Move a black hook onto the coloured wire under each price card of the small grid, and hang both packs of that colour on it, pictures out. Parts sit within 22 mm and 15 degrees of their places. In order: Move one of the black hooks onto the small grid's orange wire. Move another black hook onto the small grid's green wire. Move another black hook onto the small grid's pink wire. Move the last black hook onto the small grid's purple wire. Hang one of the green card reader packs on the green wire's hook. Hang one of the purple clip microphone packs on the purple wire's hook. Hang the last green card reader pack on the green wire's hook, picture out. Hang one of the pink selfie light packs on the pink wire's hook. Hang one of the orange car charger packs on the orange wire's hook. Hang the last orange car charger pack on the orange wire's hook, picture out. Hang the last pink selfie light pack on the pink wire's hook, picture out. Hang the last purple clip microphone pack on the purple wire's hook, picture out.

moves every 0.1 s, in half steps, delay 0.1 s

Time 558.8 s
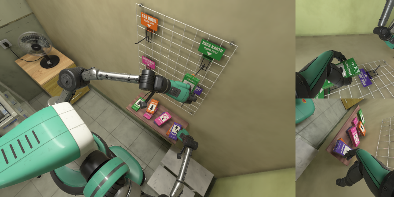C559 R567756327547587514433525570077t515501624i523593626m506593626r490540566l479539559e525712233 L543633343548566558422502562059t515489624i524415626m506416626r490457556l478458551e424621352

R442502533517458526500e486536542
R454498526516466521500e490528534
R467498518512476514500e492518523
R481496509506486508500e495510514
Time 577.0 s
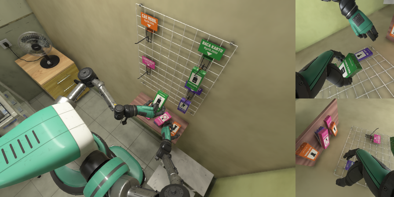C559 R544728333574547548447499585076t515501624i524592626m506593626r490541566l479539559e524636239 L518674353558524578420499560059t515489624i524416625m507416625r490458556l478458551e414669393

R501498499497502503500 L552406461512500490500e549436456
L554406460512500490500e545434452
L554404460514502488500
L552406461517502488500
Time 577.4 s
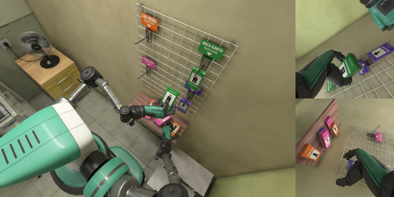C559 R544728333574550545448499585076t515501624i524592626m506593626r490541566l479539559e523634240 L528654344559513580420499559059t515489624i524416625m507416625r490458556l478458551e424657384

L551408468517502488500
L549418488515502487500
L546430510515502487500
L535452521514500488500t502488500i499506500r500499499l500500499
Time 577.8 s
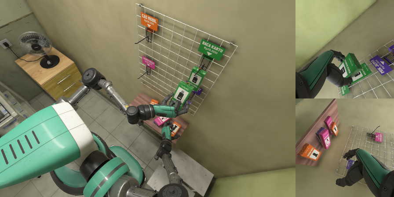C559 R544728332574550545448499585076t515501624i524592626m506593626r490541566l479539559e523634240 L539636340560500580420499560059t515489624i524416625m507416625r490458556l478458551e432650374

L521472522511500491500
L509488514
hold
hold
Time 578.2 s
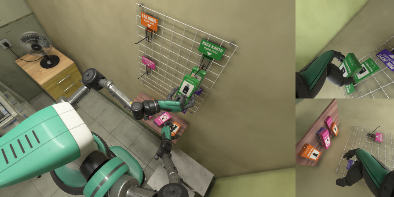C559 R544728333574550545448499585076t515501624i524592626m506593626r490541566l479539559e523634240 L543631343560492580420499560059t517489625i523415626m507416625r490457555l478458551e433649373

Lt499488499m500505500
hold
hold
hold
hold
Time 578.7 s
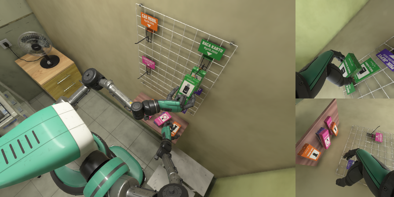C559 R544728333574550545448499585076t515501624i524592626m506593626r490541566l479539559e523634240 L543631343560492580420499560059t516489625i523415626m507415626r490457555l478458551e433649373

R499500501
hold
hold
R500500500
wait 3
R500498500500498500500
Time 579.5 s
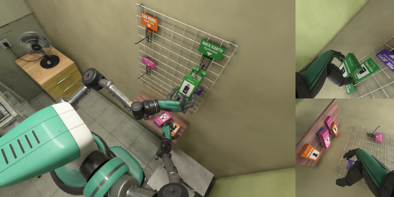C559 R544728333574550545448499585076t515501624i524592626m506593626r490541566l479539559e523634240 L543631343560492580420499560059t515489625i523415626m507415626r490457555l478458551e433649373

R500498503500496503500
R502496504503496506500e506518473
R502496504505496507500
R503496503506494508500e507534457
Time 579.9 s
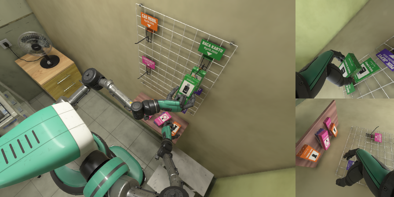C559 R544728334572551547446497584076t515501624i524592626m506593626r490541566l479539559e524635238 L543631343560492580420499560059t515489625i523415626m507415626r490457555l478458551e433649373

R503496503505492510500e507542452
R502496504505492510500e506550446
R503496506505492510500
R503502503505492510500e505568445
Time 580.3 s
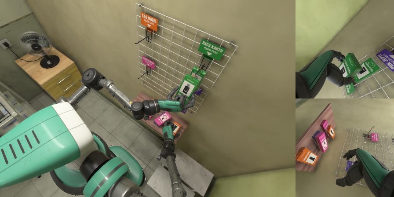C559 R545727334566554553442491581076t515501624i524592626m506593626r490541566l479539559e525643228 L543631343560492580420499560059t515489625i523415626m507415626r490457555l478458551e433649373

R504504504503490508500
R506508503503490508500
R506514503502490510500
R504518504499492510500
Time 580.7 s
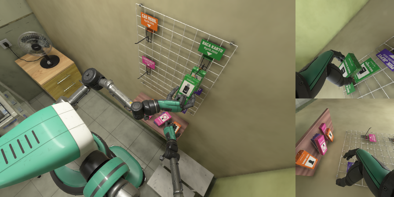C559 R546728335559556558438485577076t515501624i524592626m506593626r490541566l479539559e526658218 L543631343560492580420499560059t515489625i523415626m507415626r490457555l478458551e433649373

R505524507497494509500
R502530510495494509500
R501538514493496507500
R501540520490498507500e483620512
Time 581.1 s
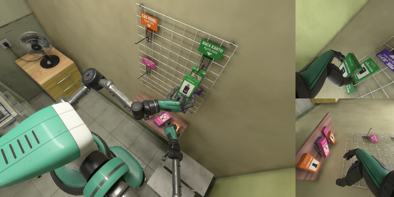C559 R547734336553561559436484575076t515501624i524592626m506593626r490541566l479539559e524681212 L543631343560492580420499560059t515489625i523415626m507415626r490457555l478458551e433649373

R498544523489498509500e481616526
R493546529488500510500e477616536
R487546534488500510500e475608548 Le497494500
R483544539486502509500e472602559
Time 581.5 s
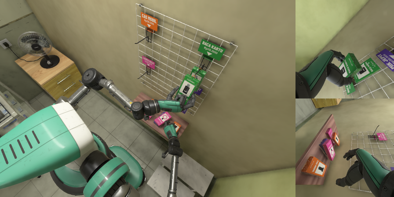C559 R546744341549569554437486576076t515501624i524592626m506593626r490541566l479539559e520705216 L543631343560492580420499560059t515489625i523415626m507415626r490457555l478458551e433649373

R479540540485502510500e470590568
R473536543482504511500e469582575
R471530546482502511500e468570579
R466526548483502509500e466562581
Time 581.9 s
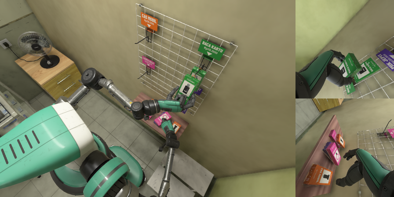C559 R542752348545577546439489578076t515501624i524592626m506593626r490541566l479539559e514724230 L543630343560492580420500560059t515489625i523415626m507415626r490457555l478458551e432648373

R465520547483502509500e468550579
R462514544483502509500e467542576
R462508541486502509500e470532570
R463504537488502508500e471524563
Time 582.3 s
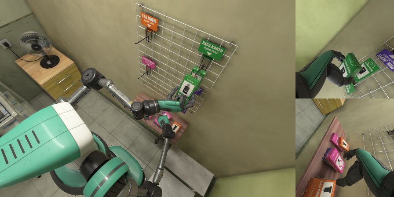C559 R536757357539585535440494580076t515501624i524592626m506593626r490541566l479539559e508734246 L543631343560492580420499560059t515489625i523415626m507415626r490457555l478458551e432648373

R467502532489502506500e474518558
R470498527490502505500e478514550
R474498522492502503500e482510540
R479496516492500503500e487506532
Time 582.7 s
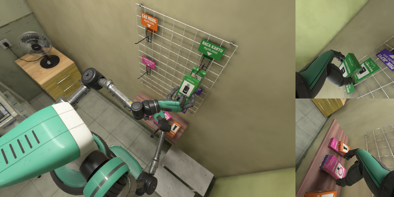C559 R528758364535590527442498581076t515501624i524592626m506593626r490541566l479539559e502739258 L543631343560492580420499560059t515489625i523415626m507415626r490457555l478458551e432648373

R488496510e491502522
R493498505
hold
hold
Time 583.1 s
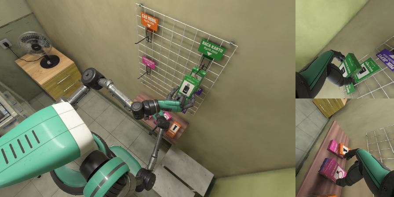C559 R525757366534591524442500581076t515501624i524592626m506593626r490541566l479539559e500739263 L543631343560492580420500560059t515489625i523415626m507415626r490457555l478458551e432648373

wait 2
R504508501 L508502497500496500500e505492488
R509518503500502500500 L518504495499492499500t499488499e516488474
R516532504 L525504491499490499500e517484467
R523542505501502501500 L524504492499492499500e516484468
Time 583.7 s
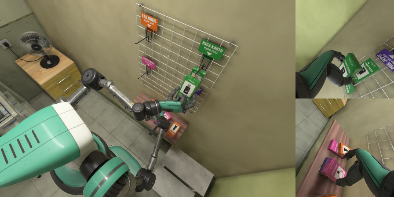C559 R526758366534591524442500581076t515501624i524592626m506593626r490541566l479539559e500739263 L544631343558492581419500559059t515489625i523415626m507415626r490457555l478458551e434647370

R523546508 L515502495
R519542509500502500500 L504500498500498500500
R512532511
R509524508
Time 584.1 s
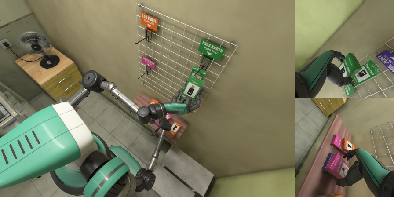C559 R530768367534591524443500582076t515501624i524592626m506593626r490541566l479539559e500740263 L548632342554492584416501555059t514489625i523415626m507415626r490457555l478458551e436645366

hold
hold
hold
hold
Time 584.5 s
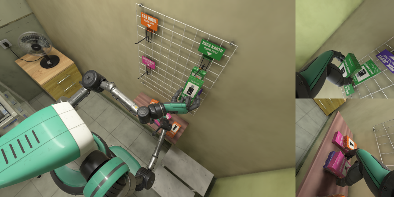C559 R532771368534591524443500582076t515501624i524592626m506593626r490541566l479539559e500740264 L547632342554492584416501554059t514489625i523415626m507415626r490457555l478458551e436645366

Rt500503500i500499500m500497500 L493500507500502497500t501489499m499506499
Rt500505500i500497500m500495500 L488502513500504497500e482494519
Rt500505500i500497500 L482504519499506499500e474494528
R499500501t500505500i500497500m500495500 L481504521499506499500e476500529
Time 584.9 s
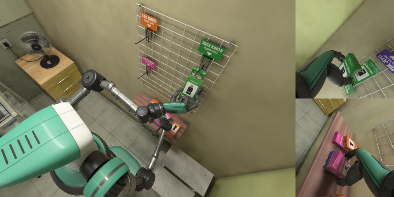C559 R532771368534591524443500582074t515502624i524591626m506591626r490541566l479539559e500740264 L547632342555491583417502555059t514489625i523415626m506415626r490457555l478458551e434644368

Rt500505500i500497500m500495500 L489508520499506499500e483506525
Rt500505500i500497500m500495500 L502510518501502499500
Rt500504500i500496500m500495500 L512512517
Rt500499500m500500499 L513514512
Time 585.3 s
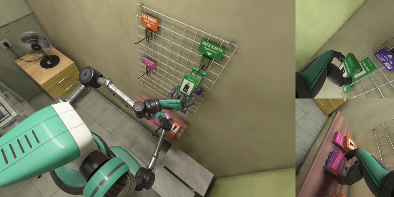C559 R531771368534591524443500582063t515508624i524587626m506585626r490541566l479539559e500740264 L544633347558491581419503558059t515489625i523416626m506416625r490457555l478458551e431645373

Ri500496500 L512512514501500499500
Ri500496500 L510510515503500497500
Rt500502500i500501500m500499500 L512510519505500494500
Rt500507500i499500500m500497500r500500499l500500499 L513510518511500491500
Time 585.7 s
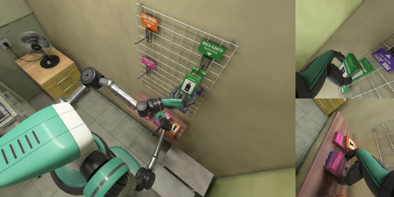C559 R532771368534591524443500582063t515507624i524584626m506585625r490541566l479539559e500740264 L547635350558490581419503558059t515489625i523416626m506416625r490457555l478458551e431647373

Rt500512500i499497500m500495500r500500497l501500498 L515510519515500490500
Rt500512500i500494500m500494500l501501497 L515508519518502487500
Rr500500497 L516510523519500485500
Rt500511499i500493499m500493499r500500497l501500497 L519510526521500484500
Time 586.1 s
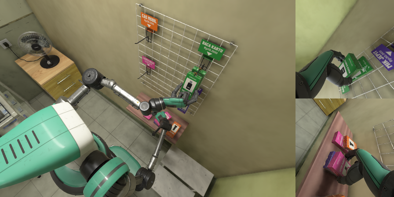C559 R531771368534591524443500582060t515510625i523584626m506584625r490540564l479539557e500740264 L550637354557478579419503559059t515489625i523416626m506416625r490457555l478458551e432651375

Rr500500497l500500498 L521510525522500482500
Rr500500497l500500498 L518510525522500482500e507520501
Rt501512499i499495500r500500497l500500498 L512510517515500490500e504514501
L506508508507500495500e503508500
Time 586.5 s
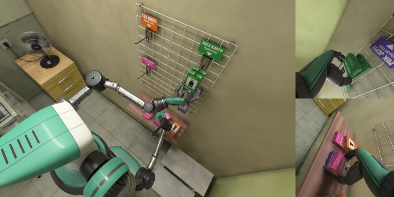C559 R531771368534591524443500582059t515509624i524583625m506583625r490540560l479540554e500740264 L554639359553460575419504559059t515489625i523416626m506416625r490457555l478458551e434656375

Rr500501498l500501498
hold
Lt503488499
Rr499501499l500501499
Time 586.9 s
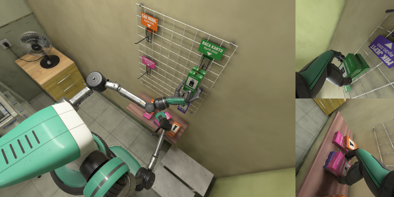C559 R531771368534591524443500582059t515509624i523583625m506583625r490541558l479540552e500740264 L555640360552456573419503559059t514489624i523416626m506415625r490457555l478458551e434657375

L500500503
hold
Rr500501499 Lt501491500i500505500m500504500
Lt500497500i500502500m500502500
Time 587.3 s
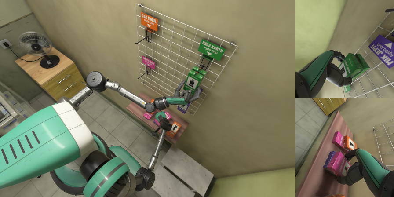C559 R531771368534591524443500582059t515509624i523583625m506583625r490542557l478541551e500740264 L555640360552456573419503559059t515489624i523415626m506415625r490457555l478458551e434657375

Lt500501500i500499500m500499500
Lt500501500m500499500
Lt501501500i500498500m500498500
Lt501502500i500497500m500498500
Lt501507500i500494500m500495500r500501501l500501501
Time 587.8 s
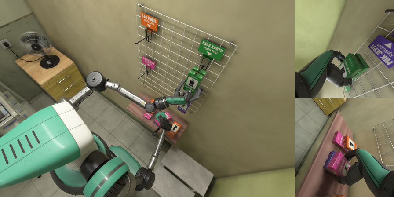C559 R531771368534591524443500582059t515509624i523583625m506583625r490543556l478541551e500740264 L555640360552456574419503559064t514492625i523413626m506413626r490457555l478458551e434657375

Lt500507500i500494500m500494500r500503503l501503503
Li500497500m500496500r500501505l500501504
Lt500502500r500501504l501501503
L497500497r500500507l501500505
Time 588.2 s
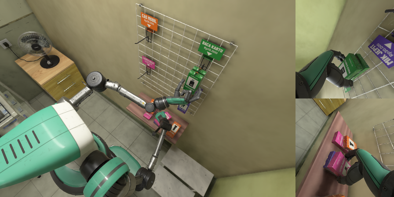C559 R531771368534591524443500582059t515509624i523583625m506583625r490543556l478541551e500740264 L555640360552456574419503559076t514498625i523408626m506408626r490459559l478460554e434657375

L493504490r500501505
L485510481r500500504l500500504
L475520466496500504500r500500502l500500502
L463530452488500510500
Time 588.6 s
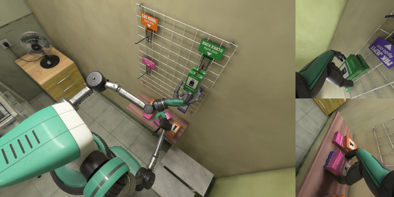C559 R531771368534591524443500582059t515509624i523583625m506583625r490543556l478541551e500740264 L553641358552457574419503559076t515499625i523408626m506408626r490460565l479461559e434657376

L454536447479502516500
L447538454472502521500e488492510
L434542480471500522500
L421542506472500521500
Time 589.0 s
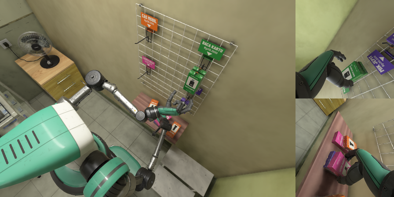C559 R532771368534591524443500582059t515509624i523583625m506583625r490543556l478541551e500740264 L544650348557475578420503560076t515499625i523408626m506408626r490460566l479461559e432657377

L414544537478500518500
R499498501 L412540560484500515500e420512560
R499488499 L413540570486500512500e407512559
R496476496503498497500 L413538570488500510500e399512553
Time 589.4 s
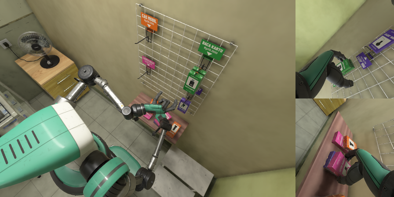C559 R531771368534591524443500582059t515509624i523583625m506583625r490543556l478541551e499739264 L526659356560493580420502560076t515499625i523408626m506408626r490460566l479461559e420659388

R487456491508496494500 L413538570488498510500
R471438487512490492500 L413536570488498510500
R448436482517484488500 L415536568488500510500
R428444480521478484500 L413536570486500509500e376520519
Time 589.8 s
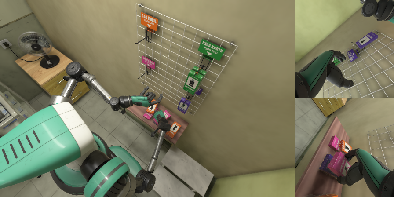C559 R528761367537588531440497580059t515509624i523583625m506583625r490543556l478541551e500740261 L509668370560504580420501560076t515499625i523408626m506408626r490460566l479461559e398662398

R417452478523476484500e473512447 L413538570486500509500e371516506
R416452479525474485500e473510450 L413538570488500510500
R416456479525474485500e476508453 L416540567486500512500
R419454482523474484500e481504455 L419538570486500512500
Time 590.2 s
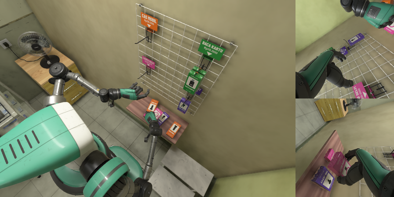C559 R512750363540576552426493567059t516509624i523583625m506583625r490543556l478541551e495742251 L491676384560515579420501561076t515499625i523408626m506408626r490460566l479461559e372666400

R422454485523474484500e484500461 L422544569488500510500
R423452489525474485500e488500469 L426548571488500510500
R426450497526476483500 L429554571486500512500
R431450507526478483500 L433558572485500510500
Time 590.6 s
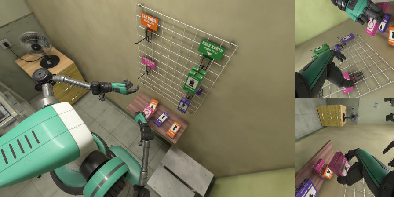C559 R496740361537561570415492552059t516509624i523583625m506583625r490543556l478541551e492743243 L475686398559526576421501561076t515499625i523408626m506408626r490460566l479461559e348671393

R439446522529482483500t499512499i501495500 L436560572485500510500
R446442537531484485500 L439562572486500512500
R450440551532490483500 L440564573486500512500
R454440561533498482500e472516556 L442564572488500510500
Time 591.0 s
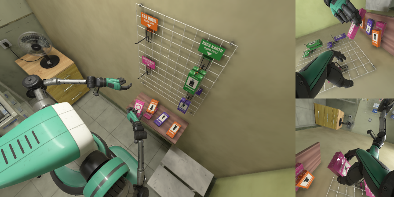C559 R483728367534541585408493540059t515510624i524583626m507583625r490543556l478541551e491743244 L462699412557538573421501561076t515499625i523408626m506408626r490460566l479461559e334675383

R459440565532506480500e453520563 L446560567488500510500
R463440566530514482500e456514565 L453550557490500510500
R470444568528520482500e468506563 L466536539493500507500
R480448566528522482500e475502562 L478524523496500504500
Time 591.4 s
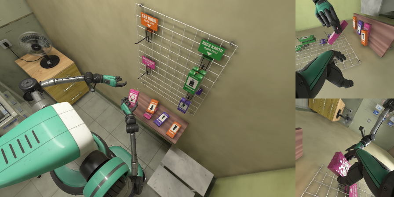C559 R476715381543517589410497544059t515510624i525583626m507583625r490543556l478541551e484747256 L451711424554548569421500561076t515499625i523408626m506408626r490460566l479461559e329677379

R495452558523524484500t501512500i499495500m499494499e480498560 L490510510
R508456551519524485500e482496554
R514464538514520488500e489494541
R512478525510514493500e494496527
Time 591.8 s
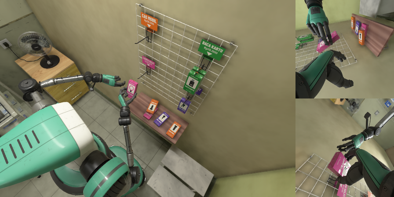C559 R476704392558498582418499558059t515510625i524583626m506583625r490543556l478541551e479746268 L449713426554549569421500561076t515499625i523408626m506408626r490460566l479461559e329677378

R509490511506508497500e498498511
hold
hold
hold
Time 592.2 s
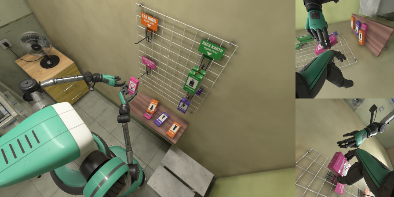C559 R477702395562494578421499562059t515510625i524583626m506583625r490543556l478541551e478746272 L449713426554549569421500561076t515499625i523408626m506408626r490460566l479461559e329677378

hold
R507504501500502497500
R516508504e520496496
R519512506500502497500e528494496
R519512509501502499500e528494499
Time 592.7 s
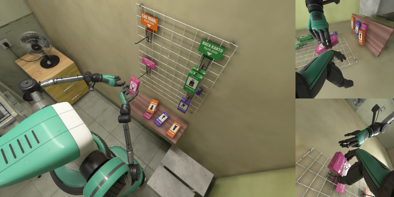C559 R479703395562493578422500562059t515510625i524583626m506583625r490543556l478541551e479746272 L449713426554549569421500561076t515499625i523408626m506408626r490460566l479461559e329677378

R517514513501500499500e517496502
R513512515501500499500e510498504
R513512515
R510512515503500497500
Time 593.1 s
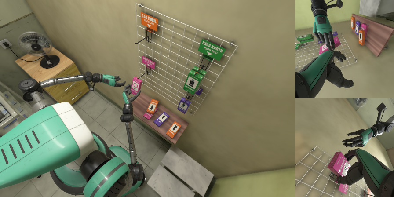C559 R482706397563492578422500563059t515510625i524583626m506583625r490543556l478541551e483745272 L449713426554549569421500561076t515499625i523408626m506408626r490460566l479461559e329677378

R515510516507500495500
R516510518510500493500
R518510519514500488500
R516510521516500485500
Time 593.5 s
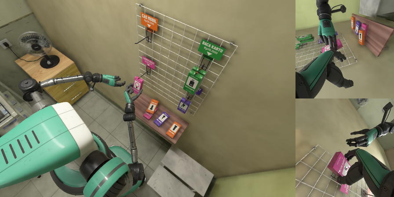C559 R485708401562485577422500563059t515510625i524584626m506583625r490543556l478541551e484744273 L449713426554549569421500561076t515499625i523408626m506408626r490460566l479461559e329677378

R518510522518500487500
R521510525517500488500
R524508530515500490500
R528506534512500490500
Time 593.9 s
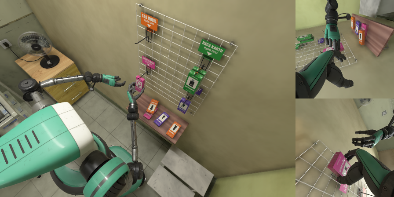C559 R489710406560470574422500563059t515510625i524584626m506583625r490543556l478541551e484744274 L449713426554549569421500561076t515499625i523408626m506408626r490460566l479461559e329677378

R530508536512500490500
R530506536512500490500 L500500500
R524506530510500493500
R519502521507500495500
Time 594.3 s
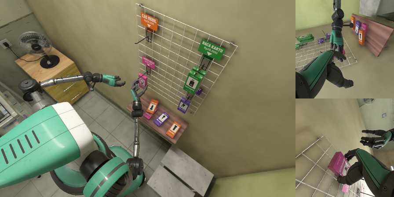C559 R494711413557460571422500563059t515510625i524584626m506583625r490543556l478541551e483742280 L449713426554549569421500561076t515499625i523408626m506408626r490460566l479461559e329677378

R510502510
R504500504501500499500
hold
hold
